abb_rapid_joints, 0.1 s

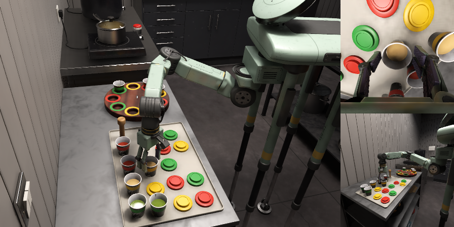R joints 15 108 -89 100 -72 88 -51, 633 301 867, 0 0 -100, 71 71 0, 70. Torso joints 585. Base. Camera 626 1120 1657, -6 -82 -57, -100 4 5
MoveAbsJ [15.0,108.3,-89.3,99.7,-71.8,87.6,-50.6], vmax, fine, tool0;
g_MoveTo 70.2;
Set_torso [585.2];
Set_base [0.0,0.0,0.0];

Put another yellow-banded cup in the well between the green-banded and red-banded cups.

MoveAbsJ [15.2,108.3,-89.2,100.0,-71.8,87.6,-50.5], vmax, fine, tool0;
g_MoveTo 46.1;
Set_base [-0.2,-0.1,0.0];
